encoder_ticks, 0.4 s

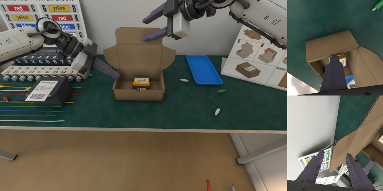R joints 89 38 -71 94 -100 52 -46, 634 -40 1056, 59 60 -54, -70 5 -71, 56. L joints 90 40 -91 76 -57 62 -71, 578 97 892, 9 -65 -75, 98 -7 18, 0. Torso joints 273. Base. Head -3 49. Camera 149 -4 1239, 66 -3 -75, -5 -100 0
3065,2484,1239,3115,913,2641,1529,56,3068,2503,1010,2912,1396,2751,1243,0,273,0,0,2048,2015,2601

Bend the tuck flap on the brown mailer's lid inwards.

2989,2530,1213,3219,720,2533,1599,16,3053,2501,1009,2909,1393,2740,1234,0,273,0,0,2048,2015,2601
